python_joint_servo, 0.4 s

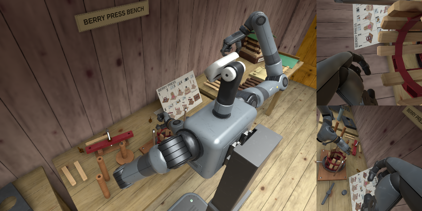R joints -21 82 78 110 130 -112 -20, 305 -441 561, 1 0 -100, 62 78 0, 16, tips 17 24 107, 26 69 109, 6 44 75, -13 41 67. L joints 31 37 -82 130 -31 -86 26, 428 3 215, 69 39 -61, -58 81 -14, 19, tips 17 -22 108, 26 -71 109, 6 -44 75, -13 -40 66. Torso joints 802. Base. Camera -188 520 1057, 57 -49 -66, -66 -75 -1
right.servo_j([-0.361, 1.432, 1.358, 1.916, 2.267, -1.962, -0.352])
right.gripper.move(0.016)
right.move_thumb(0.017, 0.024, 0.107)
right.move_index(0.026, 0.069, 0.109)
right.move_middle(0.006, 0.044, 0.075)
right.move_ring(-0.013, 0.041, 0.067)
left.servo_j([0.549, 0.647, -1.434, 2.272, -0.539, -1.506, 0.454])
left.gripper.move(0.019)
left.move_thumb(0.017, -0.022, 0.108)
left.move_index(0.026, -0.071, 0.109)
left.move_middle(0.006, -0.044, 0.075)
left.move_ring(-0.013, -0.040, 0.066)
torso.move(0.802)
base.move(0.000, 0.000, 0.000)

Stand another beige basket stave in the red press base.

right.servo_j([-0.360, 1.435, 1.358, 1.917, 2.268, -1.961, -0.349])
right.move_index(0.026, 0.068, 0.109)
right.move_ring(-0.013, 0.041, 0.066)
left.servo_j([0.562, 0.539, -1.164, 2.299, -0.348, -1.799, 0.423])
left.gripper.move(0.022)
left.move_thumb(0.017, -0.020, 0.108)
left.move_index(0.026, -0.073, 0.109)
